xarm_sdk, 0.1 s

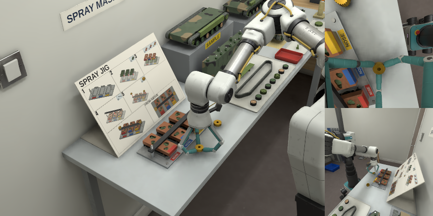R 441 4 791, 0 0 -100, -78 63 1, 25, tips 0 -18 167, 16 10 166, -17 9 167. Base. Camera -201 721 1745, 60 -52 -61, -69 -72 -5
arm.set_servo_cartesian([441.1, 4.1, 791.2, 179.7, 0.1, -128.7])
arm.set_gripper_position(121)
arm.move_thumb(0.0, -18.3, 166.8)
arm.move_index(16.3, 9.9, 166.4)
arm.move_middle(-16.6, 9.5, 166.8)
base.move(0.0, 0.0, 0.0)

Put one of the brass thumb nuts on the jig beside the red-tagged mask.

arm.set_servo_cartesian([457.2, 24.3, 825.3, 180.1, 0.0, -112.7])
arm.set_gripper_position(49)
arm.move_thumb(0.0, -12.6, 164.5)
arm.move_index(9.3, 4.9, 163.5)
arm.move_middle(-8.6, 5.5, 162.8)
base.move(0.0, 0.1, 0.0)
